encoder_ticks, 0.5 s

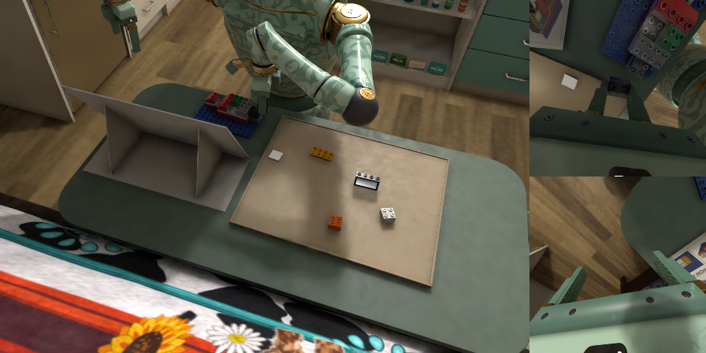R joints 139 74 -90 124 -120 134 -157, 455 -332 183, 0 0 -100, 35 94 0, 110. L joints 108 33 -72 134 145 -132 -99, 416 113 98, 0 2 -100, -93 -38 -1, 31. Torso joints 90. Base. Camera 1272 590 957, -56 -31 -77, -50 87 2
3629,2888,1024,3456,679,3578,260,110,3274,2425,1226,3570,3702,542,927,31,90,0,0,2048

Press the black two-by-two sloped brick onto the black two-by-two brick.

3628,2889,1024,3456,680,3577,260,110,3236,2322,1209,3572,3669,522,861,0,90,0,0,2048
